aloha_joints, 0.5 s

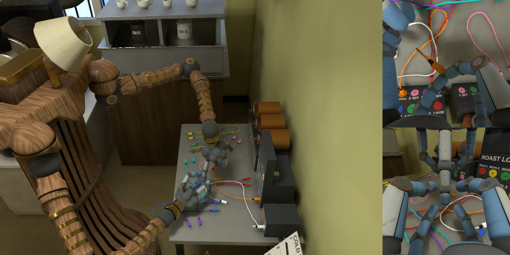R joints 45 60 -122 108 -100 -19 -74, 600 150 106, 38 93 1, 66 -26 -71, 57, tips 0 -39 179, 40 0 179, 0 38 179, -37 0 179. L joints 49 94 -103 114 79 -85 43, 645 256 134, 9 19 -98, -91 41 -1, 0, tips 0 9 161, 115 0 178, 0 -8 161, -115 0 178. Torso joints 350. Base. Camera 921 -841 1328, -27 72 -64, 95 32 -5
[0.847, 1.636, -1.792, 1.986, 1.372, -1.479, 0.743, 0.00, 0.000, 0.009, 0.161, 0.115, 0.000, 0.178, 0.000, -0.008, 0.161, -0.115, 0.000, 0.178, 0.788, 1.051, -2.121, 1.882, -1.745, -0.337, -1.286, 0.29, 0.000, -0.039, 0.179, 0.040, 0.000, 0.179, 0.000, 0.038, 0.179, -0.037, 0.000, 0.179, 0.350, 0.000, 0.000, 0.000]

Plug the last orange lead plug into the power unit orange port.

[0.848, 1.636, -1.791, 1.987, 1.372, -1.478, 0.743, 0.00, 0.000, 0.000, 0.154, 0.115, 0.000, 0.178, 0.000, 0.008, 0.147, -0.115, 0.000, 0.177, 0.653, 0.994, -1.993, 1.790, -1.689, -0.298, -1.327, 0.21, 0.000, -0.031, 0.179, 0.032, 0.000, 0.179, 0.000, 0.028, 0.179, -0.028, 0.000, 0.179, 0.350, 0.000, 0.000, 0.000]
